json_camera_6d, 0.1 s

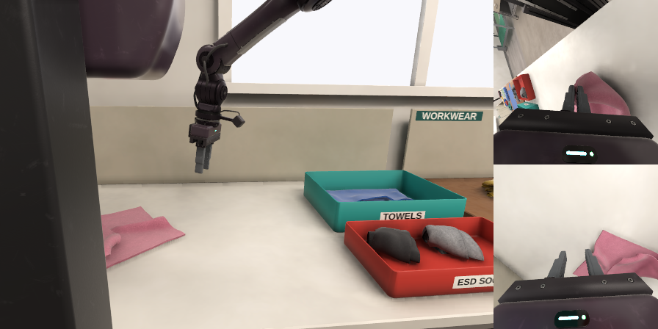R -123 6 875, -15 95 28, -24 24 -94, 36. L -372 98 613, 62 78 -2, -71 58 40, 4. Base. Camera 1210, 2 -97 -25
{"right": {"position": [-0.123, 0.006, 0.875], "rotation": [0.960, 0.209, -0.187, -0.235, 0.237, -0.943], "gripper": 0.036}, "left": {"position": [-0.372, 0.098, 0.613], "rotation": [-0.322, 0.230, -0.918, -0.713, 0.579, 0.395], "gripper": 0.004}, "base": [0.000, 0.000, 0.000]}

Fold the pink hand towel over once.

{"right": {"position": [-0.123, 0.024, 0.880], "rotation": [0.960, 0.209, -0.187, -0.235, 0.238, -0.942], "gripper": 0.036}, "left": {"position": [-0.372, 0.117, 0.618], "rotation": [-0.322, 0.231, -0.918, -0.714, 0.577, 0.396], "gripper": 0.000}, "base": [0.000, 0.000, 0.000]}
